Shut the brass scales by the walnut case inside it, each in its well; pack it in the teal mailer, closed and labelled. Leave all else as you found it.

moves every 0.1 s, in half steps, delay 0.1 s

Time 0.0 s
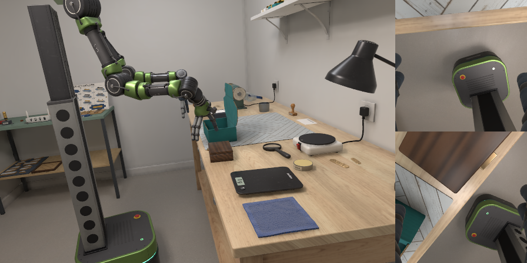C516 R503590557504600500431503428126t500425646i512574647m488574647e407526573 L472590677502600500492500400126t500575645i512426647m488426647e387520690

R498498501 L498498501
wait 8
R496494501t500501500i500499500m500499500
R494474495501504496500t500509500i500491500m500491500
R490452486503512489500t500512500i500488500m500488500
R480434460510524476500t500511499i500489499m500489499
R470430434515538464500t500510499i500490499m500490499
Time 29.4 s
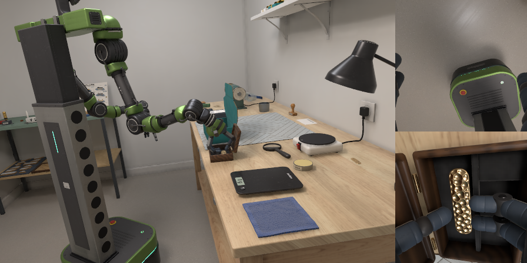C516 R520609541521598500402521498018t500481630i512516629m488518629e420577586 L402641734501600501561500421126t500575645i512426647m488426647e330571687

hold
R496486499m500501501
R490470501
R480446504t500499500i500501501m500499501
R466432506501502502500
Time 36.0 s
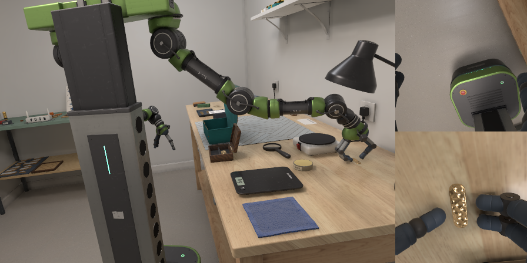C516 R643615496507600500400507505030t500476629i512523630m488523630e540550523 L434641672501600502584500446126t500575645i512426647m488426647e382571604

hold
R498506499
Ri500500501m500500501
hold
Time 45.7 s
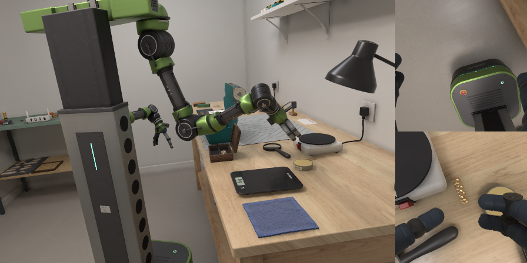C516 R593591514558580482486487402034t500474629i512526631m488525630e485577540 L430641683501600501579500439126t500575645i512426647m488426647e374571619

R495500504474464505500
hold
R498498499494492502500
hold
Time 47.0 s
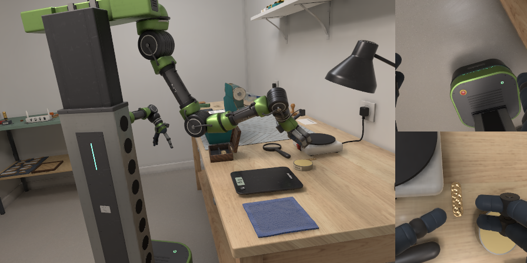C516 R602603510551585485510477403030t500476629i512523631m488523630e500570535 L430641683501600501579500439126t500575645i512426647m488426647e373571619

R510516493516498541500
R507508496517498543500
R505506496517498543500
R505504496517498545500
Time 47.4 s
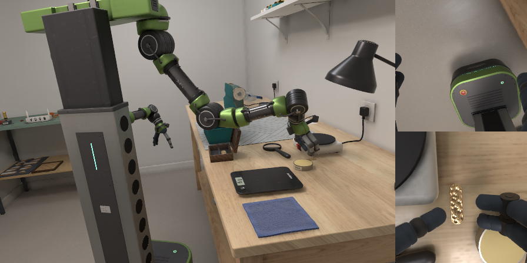C516 R604607509532594493515488402030t500476630i512523631m488523631e510563530 L430641683501600501579500439126t500575645i512426647m488426647e373571619

R503504495517500543500
R501508498515500537500
R501514498513500530500
R499522498507498519500
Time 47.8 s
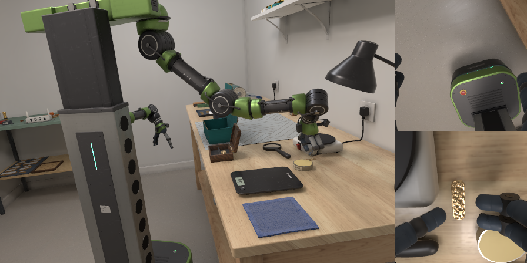C516 R605608509505600504517504402030t500476630i512523631m488523631e527545523 L430641683501600501579500439126t500575645i512426647m488426647e373571619

R498528499
R496530499501500502500
R496526499
R496520499
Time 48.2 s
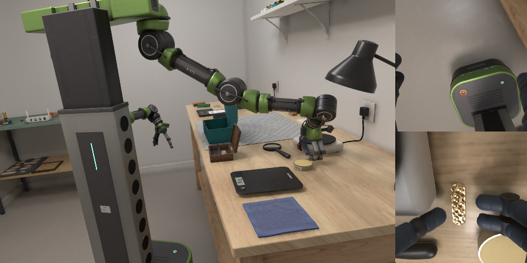C516 R605613509498600507518507402030t500476630i512523631m488523631e531539521 L430641683501600501579500439126t500575645i512426647m488426647e373571619

R496514499
R496512499
R496512501i500501500
hold
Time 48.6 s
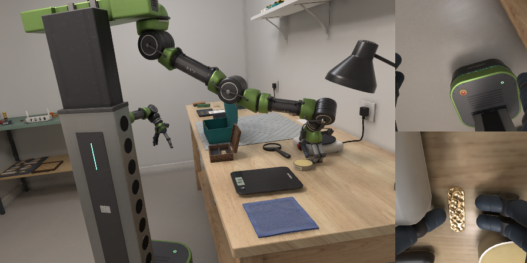C516 R605615508499600506517506402029t500476630i512522630m488522630e533537521 L430641683501600501579500439126t500575645i512426647m488426647e373571619

hold
hold
Rt500504500i500497501m500497501
R496508501t500505500i500496501m500496501
hold
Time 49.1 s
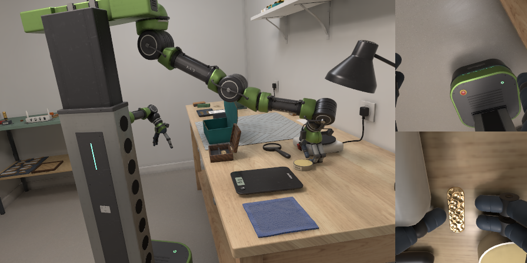C516 R605615508499600506517506402028t500477629i512522629m488522630e533536521 L430641683501600501579500439126t500575645i512426647m488426647e374571619

R494506502t500504500i500496501m500496501
Rt500504500i500496501m500496501
Rt500504501i500496501m500496501
Rt500504501i500496501m500496501
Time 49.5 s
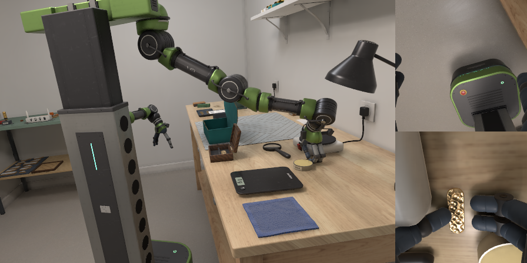C516 R605615508499600506517506402016t500483629i512516630m488517630e533537521 L430641683501600501579500439126t500575645i512426647m488426647e374571619

Rt500504501i500496501m500496501
Rt500505501i500496501m500496501
Rt500505500i500496500m500496500
Rt500505500i500495500m500495500
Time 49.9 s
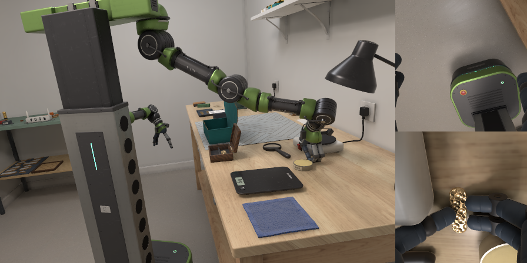C516 R605615509499600507517507402008t500487629i512512630m488512630e533537521 L430641683501600501579500439126t500575645i512426647m488426647e373571619

Rt500502498i500498499m500499499
Rt500506496i500495497m500496497
R496506499t500510493i500493496m500493496
Rt500511493i500492496
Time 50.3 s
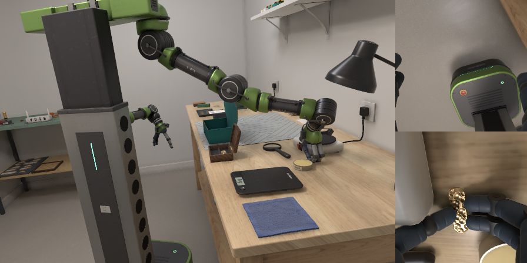C516 R605615509499600507517507402008t500487629i512512630m488512630e533536521 L430641683501600501579500439126t500575645i512426647m488426647e373571619

R496506499
hold
hold
hold
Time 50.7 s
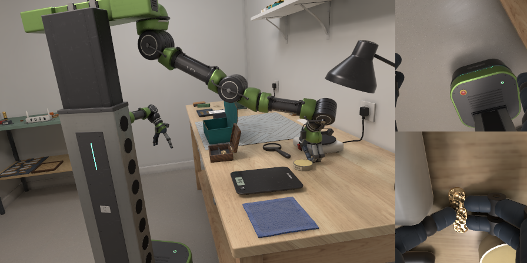C516 R605615509499600507517507402008t500487629i512512630m488512630e533536521 L430641683501600501579500439126t500575645i512426647m488426647e373571619

R498500499
R496500499
R496494499
R496488499
R496478499
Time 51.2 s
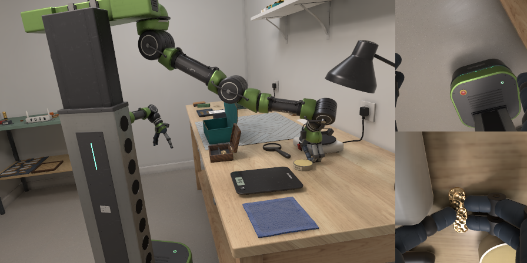C516 R605615509499600507517507402008t500487629i512512631m488512630e532538521 L430641683501600502579500439126t500575645i512426647m488426647e373571619

R498464499
R512446497
R529428498499504498500
R555406503500520494500
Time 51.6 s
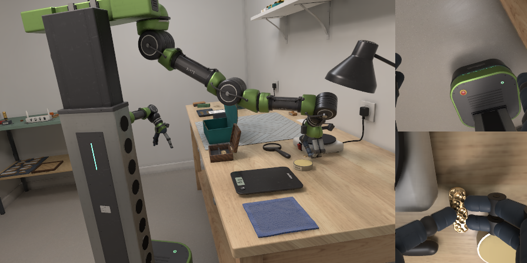C516 R606609508499600507517507402008t500487629i512512631m488512630e531539521 L430641683501600501579500439126t500575645i512426647m488426647e373571619

R572390512499538488500
R576382524499552484500
R568378541500556479500
R550378558503562476500
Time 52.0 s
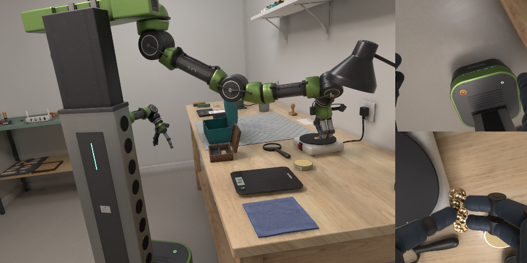C516 R619590511507600505495505400008t500487629i512512631m488512630e534536522 L430641683501600501579500439126t500575645i512426647m488426647e373571619

R532382574505566476500
R502396587509570474500
R472418596513570471500
R434452594516572470500
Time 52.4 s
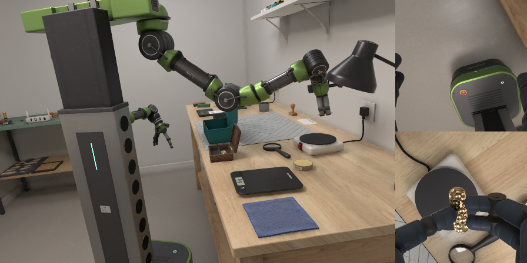C516 R624569526525597501453513413008t500487629i512512631m488512630e525552533 L430641683501600501579500439126t500575645i512426647m488426647e373571619

R408482585518570470500
R405504561517558474500
R421516537513542482500
R452516514509524489500
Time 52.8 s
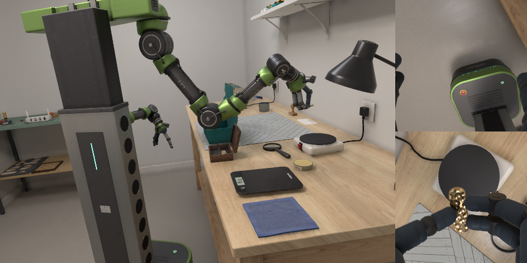C516 R611567538539592499430529435008t500487629i512512631m488512630e509567542 L430641683501600501579500439126t500575645i512426647m488426647e373571619

hold
hold
hold
hold
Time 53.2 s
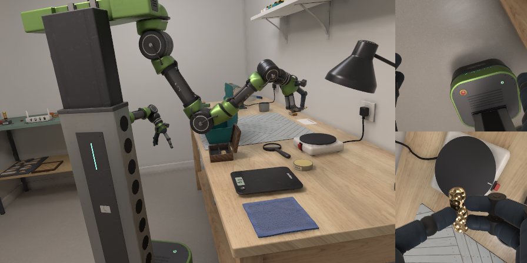C516 R607569539542591499426533441008t500487629i512512631m488512630e500572544 L430641683501600501579500439126t500575645i512426647m488426647e373571619

hold
hold
hold
R496498499
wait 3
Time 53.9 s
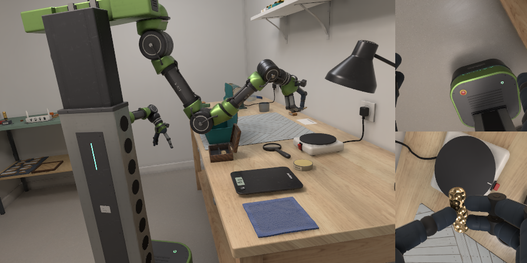C516 R607569539542591498426533441008t500487629i512512631m488512630e500572544 L430641683501600501579500439126t500575645i512426647m488426647e373571619

Rt500510495i500491495m500492496
B502503498
B506509493
R496496499 B510517488
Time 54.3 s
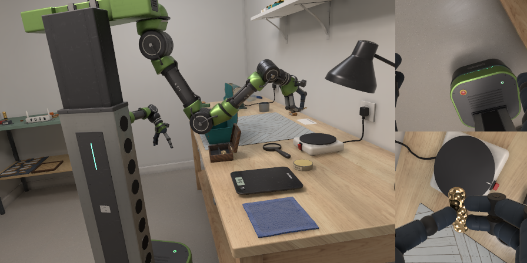C516 R606569539542591498426533441007t500487630i512512631m488511630e500572544 L430641684501600502579500439126t500575645i512426647m488426647e373571619

B514524483
B518530479
B522535475
Rt500511493i500492495 B526540471
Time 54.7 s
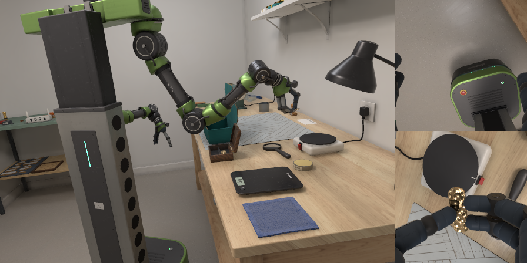C516 R594569537542591496423533446007t500487630i512511631m488511630e488572549 L428641693501600501575500434126t500575645i512426647m488426647e367571632

B529545467
B531550464
B534553462
B536556459
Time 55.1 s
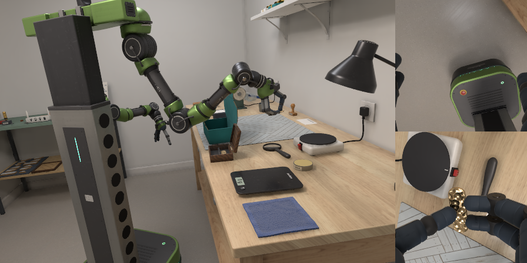C516 R579569535541591492418533453007t500487630i512511630m488511630e476572556 L427641705501600501569500427126t500575645i512426647m488426647e362571648

B538558457
B539560456
B539561456
B539561456
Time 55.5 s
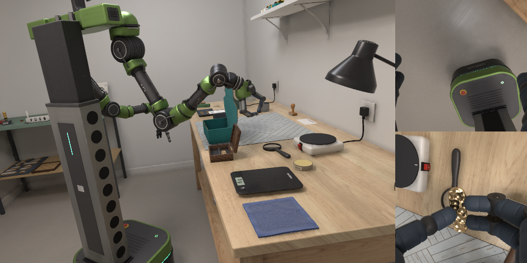C516 R556569535540591487413533464007t500487630i512511630m488511630e457572568 L428641723501600501559500419126t500575645i512426647m488426647e356571674

B539560456
B538558457
B537556459
B535554461
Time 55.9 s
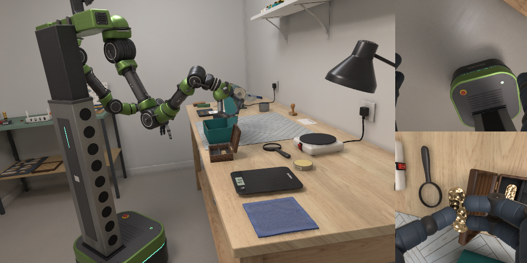C516 R533569538538591481409533476007t500487630i512511630m488511630e439572584 L430641741502600501548500412126t500575645i512426647m488426647e353571702

B532551463
R498498499 B529546466
B526541470
B523536474
